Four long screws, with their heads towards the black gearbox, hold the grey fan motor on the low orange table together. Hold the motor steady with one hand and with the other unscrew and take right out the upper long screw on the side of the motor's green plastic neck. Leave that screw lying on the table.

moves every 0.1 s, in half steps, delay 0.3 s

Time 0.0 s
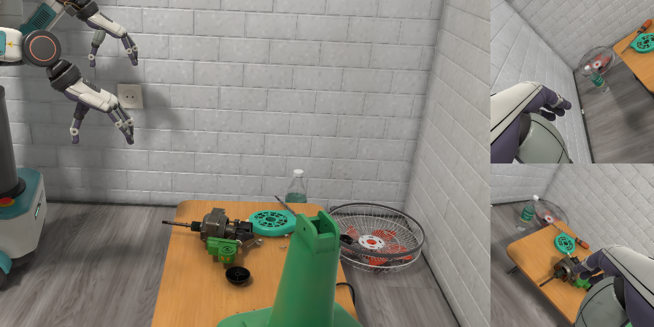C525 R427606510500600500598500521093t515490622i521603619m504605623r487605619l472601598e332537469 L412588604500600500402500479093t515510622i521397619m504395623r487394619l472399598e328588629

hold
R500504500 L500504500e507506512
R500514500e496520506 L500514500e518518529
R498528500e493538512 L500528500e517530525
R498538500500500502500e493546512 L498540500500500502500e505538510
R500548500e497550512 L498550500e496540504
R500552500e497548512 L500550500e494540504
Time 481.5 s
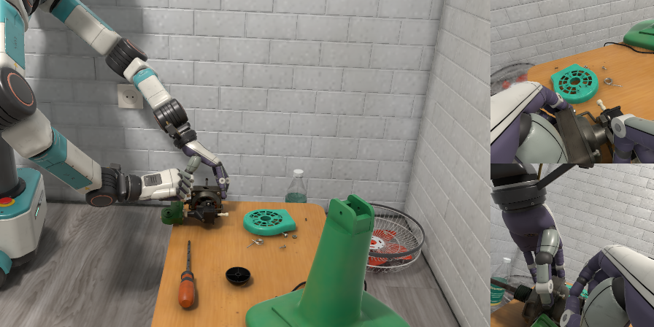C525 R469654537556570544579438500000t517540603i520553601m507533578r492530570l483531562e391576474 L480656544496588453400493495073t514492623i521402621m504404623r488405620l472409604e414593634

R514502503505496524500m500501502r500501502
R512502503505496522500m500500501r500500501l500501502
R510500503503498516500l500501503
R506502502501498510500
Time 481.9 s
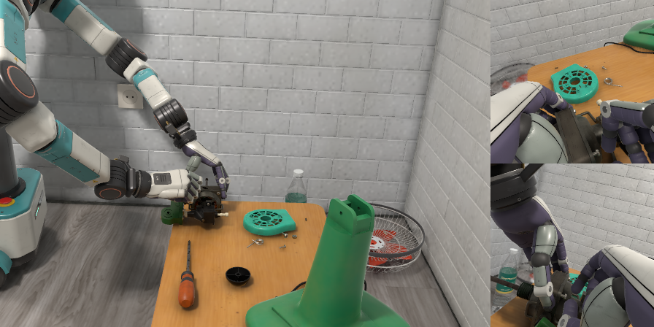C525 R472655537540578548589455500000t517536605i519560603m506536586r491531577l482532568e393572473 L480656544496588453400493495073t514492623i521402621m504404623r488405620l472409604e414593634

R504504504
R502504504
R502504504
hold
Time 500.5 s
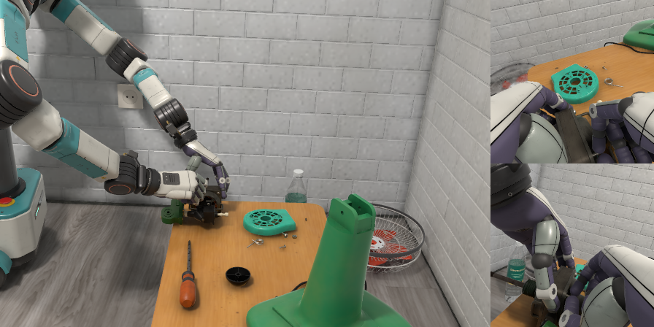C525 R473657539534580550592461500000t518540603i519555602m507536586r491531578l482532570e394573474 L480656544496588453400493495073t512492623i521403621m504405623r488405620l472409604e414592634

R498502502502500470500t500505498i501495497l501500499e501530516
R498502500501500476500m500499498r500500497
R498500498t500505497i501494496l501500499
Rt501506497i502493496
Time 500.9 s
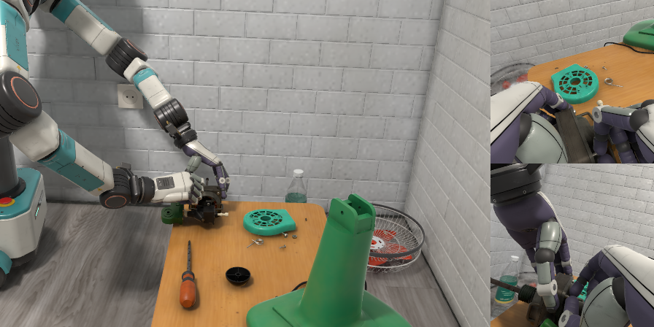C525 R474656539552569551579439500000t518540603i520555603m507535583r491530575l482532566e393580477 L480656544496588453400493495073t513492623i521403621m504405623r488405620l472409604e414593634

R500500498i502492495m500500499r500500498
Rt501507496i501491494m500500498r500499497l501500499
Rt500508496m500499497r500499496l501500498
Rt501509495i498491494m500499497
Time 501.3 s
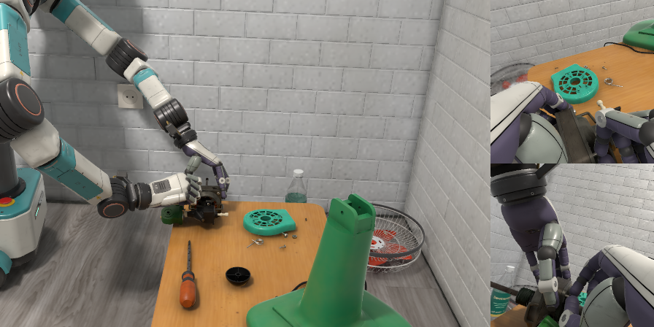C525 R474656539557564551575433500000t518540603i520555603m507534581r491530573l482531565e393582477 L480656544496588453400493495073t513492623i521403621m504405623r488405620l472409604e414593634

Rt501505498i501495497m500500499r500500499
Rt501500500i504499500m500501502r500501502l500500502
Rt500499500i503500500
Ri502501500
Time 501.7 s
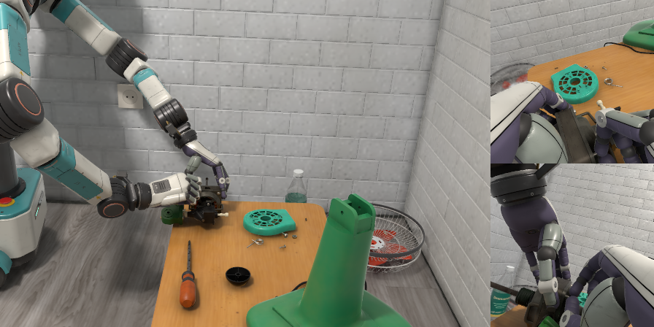C525 R474656539557564551574433500000t517540604i519554603m507533578r492529571l483531563e393582477 L480656544496588453400493495073t513492623i521403621m504405623r488405620l472409604e414593634

Rt500498500
Rt500498500i500502500
Rt500495501i499505501m500501503r500500502l500501502
Rt500494502
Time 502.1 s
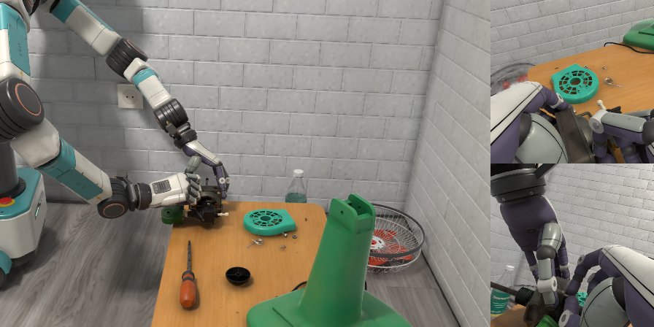C525 R474656539557564551575433500000t518539604i523555604m507534580r492530573l482531564e393582477 L480656544496588453400493495073t513492623i521403621m504405623r488405620l472409604e414593634

Rt500493502
Rl500500501
Rt500493502
hold
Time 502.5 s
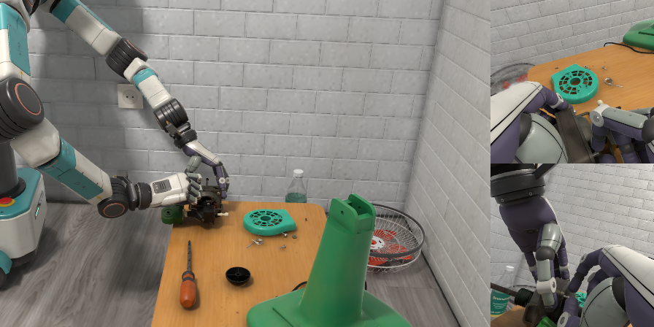C525 R474656539557564551574433500000t518538603i523560605m507535583r492530575l482532566e393581477 L480656544496588453400493496073t513492623i521403621m505405623r488405620l472409604e414593634

R498506502500500506500
R498506502499500520500t500493502
R498504502501500528500
R498502502500500530500t499493503
R500502502498500530500
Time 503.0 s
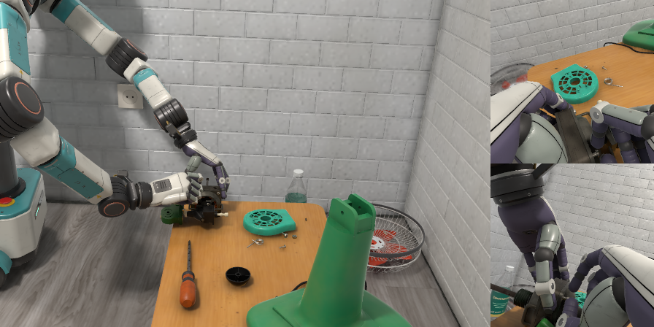C525 R474656539556565551576435500000t518537602i522560605m507535583r492530575l482532567e393581477 L480656544496588453400493496073t513492623i521403621m505405623r488405620l472409604e414593634

R502500502498500530500 Lt506454485i499526502r500504500
R500498502499500522500t500498500
R500496502499500510500t500503499i498500500m500500501r500500501l500500501
R500498500t500506498m500501502r500501502l500500502 Lr499505501
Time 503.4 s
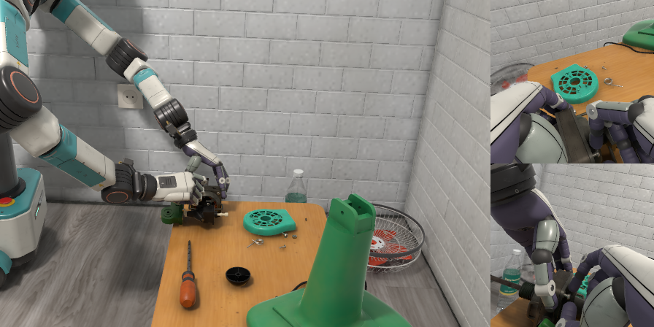C525 R474657539538578550590456501002t517531605i522560605m507535583r492530575l482532567e394574474 L480656544496588453400493496073t513492623i521403621m505405623r488405620l472409604e414593634

Rt500506498
Rt500504499i498499499m499501502l500501503
R500498500t500501500i498496499m499501502r499500501
Rt500503501i499495499
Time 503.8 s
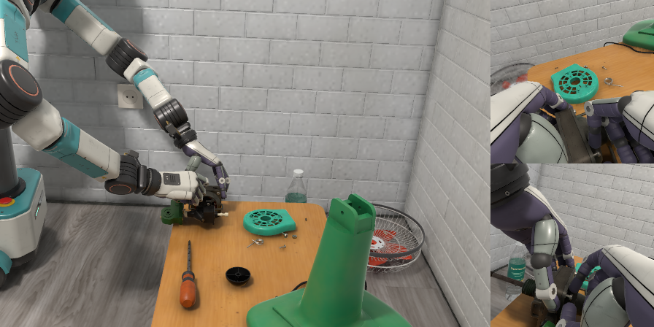C525 R473657539532581550593463501000t517532604i521560605m507535584r492531576l482532567e394573473 L480656544496588453400493496073t514492623i521403621m505405623r488405620l472409604e414593634

Ri500495499m500500501r500500501
R500498500t500504500i501495498
Rt500501500i500499500
Rt501502497i501497497m500500499r500500498l501500500
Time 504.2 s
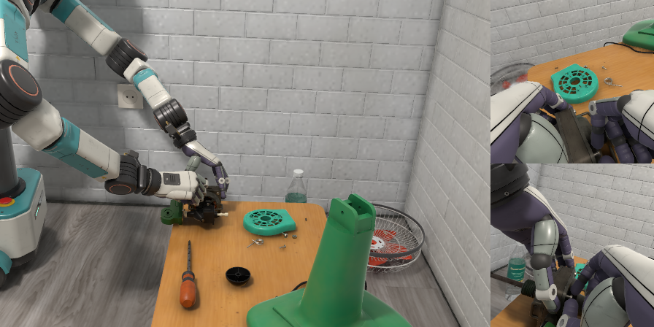C525 R473657539532581550593463501000t517536604i519557604m506536586r491531578l481532570e394573473 L479656544496588453400493495073t514492623i521403621m504405623r488406620l472409604e414593634

Rt501502497i501497498m500499497r500499496l501499498
Rt501504498i501496498m500498496l501499497
Rm500498496r500499496l501499497 Lt503454485r500504500
Rt500505498i500496498m500499496r500499496l501500497
Rt500506497i500495498m500499496r500499496l501500497
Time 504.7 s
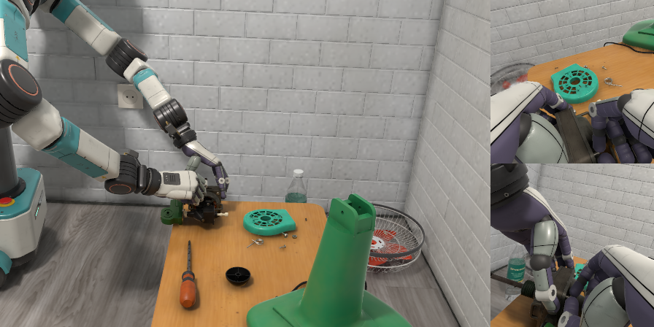C525 R473657539532581550593463501000t518538603i520554602m506536585r492531577l482532569e394572473 L479656544496588453400493495073t514492623i521403621m504405623r488406620l472409604e414593634

Rt501507496i501495497m500499496r500499496l501500497
R500502500500500492500
R500502500501500480500t501508495i502493496m500499497r500500496l501500498
R498502502501500472500
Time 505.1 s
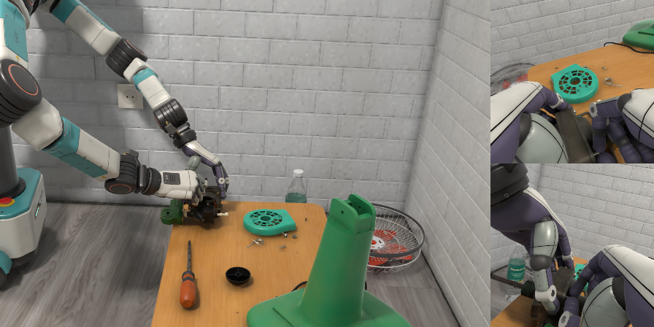C525 R473656539532580550593463501000t518539604i520554603m506534580r492530572l482531564e394572473 L479656544496588453400493495073t514492623i521403621m504405623r488406620l472409604e414593634

R498500502502500470500t500510494i499492495m501500497r500500496l501500498
R498500504502500470500t501511494i497493494m501500497r500500496l501500498
R498500504502500470500 Lr499506501
R500500500501500476500t503511493i499490493m500499497r499500496l501500498
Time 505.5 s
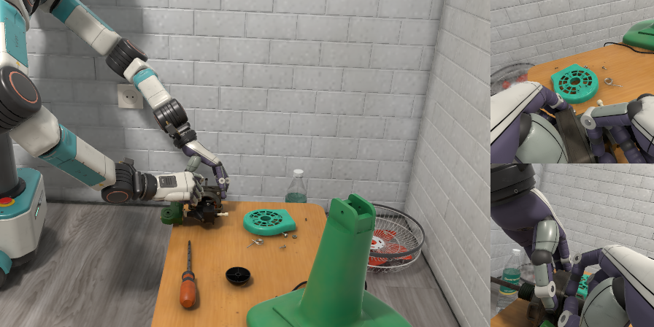C525 R474657539544574550586449500000t518539604i525552603m506533576r492529569l483531562e393576474 L480656544496588453400493495073t513492623i521403621m504405623r488406620l472409604e414593634

R500500498
Rt503512493m500500497l501500498
hold
hold
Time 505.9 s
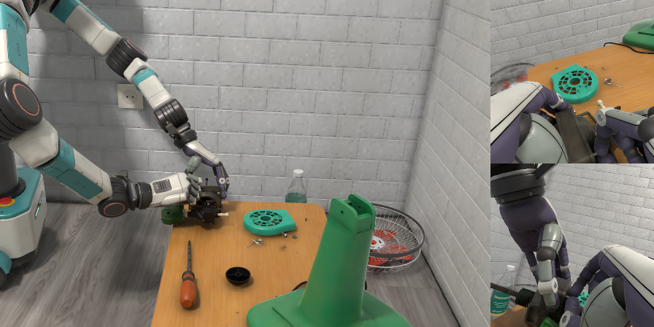C525 R474656539557564551575434500000t517539604i520554603m507533573r492529566l483531559e392582477 L480656544496588453400493496073t514492623i521403621m504405623r488406620l472409604e414593634

Rt501506497i501495497r500500499l500500501
Rt500499500i500500499m500500501r500500501l500500501 L498500500
Ri500501500
R500500500
Rt500498500i500501501r500500499 Lt503454485r500505500
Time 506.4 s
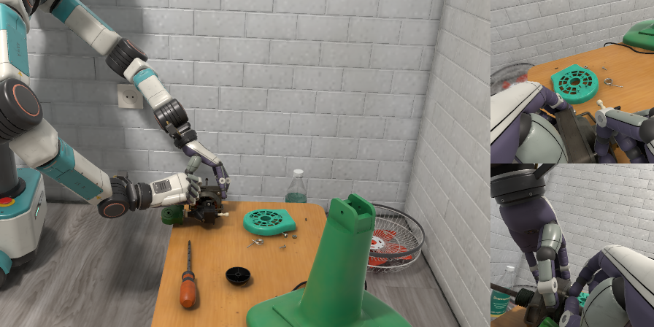C525 R474656539557564551575433500000t517539604i520554604m507533571r492529565l482531557e392582477 L480656544496588453400493495073t514492623i521403621m504405623r488406620l472409604e414593634

Rt500497501i500502501r500500499
Rt500494501i499504501
Rt500494502
Rt500494501 Lr499506501
Rt499494501
Rt499494501
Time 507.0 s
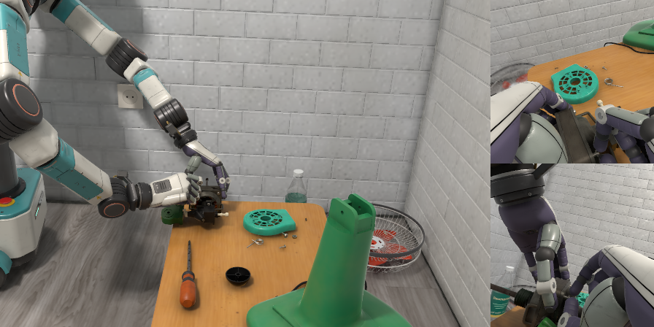C525 R474656539557564551575433500000t518537603i519557604m507533572r492529565l482531558e392582477 L480656544496588453400493495073t513492623i521403621m504405623r488406619l472409604e414593634

Rt499493502
R496502498t499493501
R494498494t499493502
R480494491
R458488492500500498500e491476485
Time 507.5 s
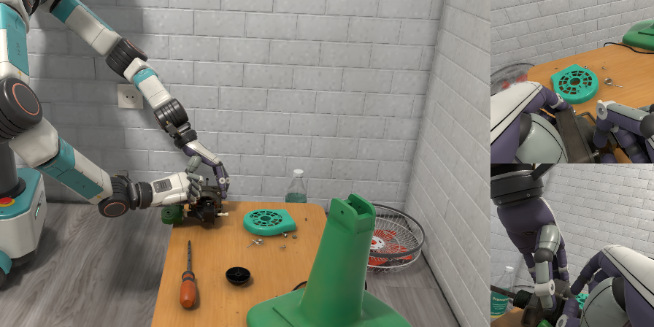C525 R474655538557564551575434500000t518535602i519559604m507533572r492529565l482531558e392581477 L480656544496588453400493496073t513492623i521403621m504405623r488406620l472409604e414593634

R456486494t499499500m500500501r500500501l500500501
R478492497t500504500i500501500m500502505r500501504l500500502
Rt501506499m499502509r499501506l501499506
Rt501505501m499501506l500501510
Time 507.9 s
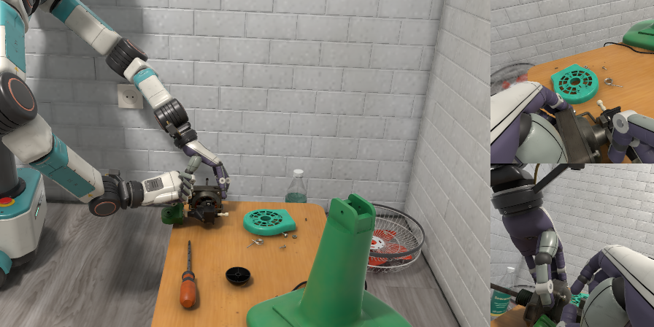C525 R468654537557564551575433500001t517529604i519559604m507533572r492529565l482531558e391578475 L480656544496588453400493496073t513492623i521403621m504405623r488406620l472409604e414592634

Rt501503500m499500508r499501507
R500492498496502500500m500501506r500500505
R502482496492506500500t500501500m500501505r500501503l501501504
R504474496488508497500m500501503r500501502l500501502
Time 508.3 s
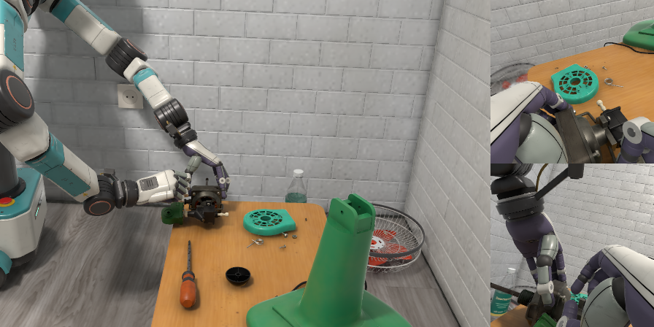C525 R467653536557564551574433500000t517535604i519560605m506534579r491530572l482531565e390577474 L480656544496588453400493495073t513492623i521403621m504405623r488406620l472409604e414592634

R506468496484510497500m500501502l500501502
R506466494484510499500m500501502
R504470494486508499500
R502478498490506497500m500501501
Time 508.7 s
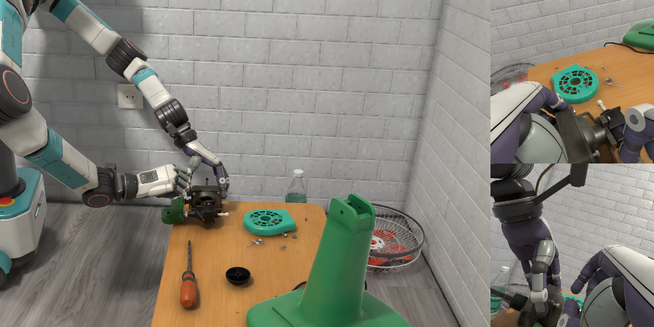C525 R468649536560566544574432501000t518536604i519560605m506535585r491531577l482532569e390574473 L480656544496588453400493495073t513492623i521403621m504405623r488406620l472409604e414592634

hold
hold
hold
hold
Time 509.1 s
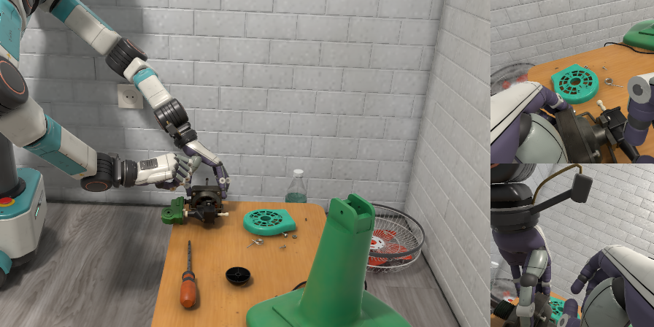C525 R469644534563569534573432503000t518536604i519560605m506536587r491532578l482532570e389570471 L480656544496588453400493495073t513492623i521403621m504405623r488406620l472409604e414592634

Rt500496504i498505505
Rt500485512i497518514
Rt500469517i497534515
Rt498460513i498534508
Rt500471506i500526500
Rt500482501
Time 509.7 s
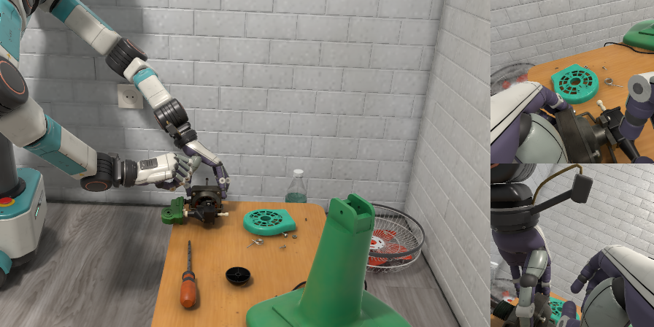C525 R469644534563569534573432503005t518532609i517566611m506536587r491532578l482532570e389570471 L480656544496588453400493495073t513492623i521403621m504405623r488406620l472409604e414592634

Rt500493500
Rt498497500i500501500
Rt498502500i500498501
Rt499506500i500495502
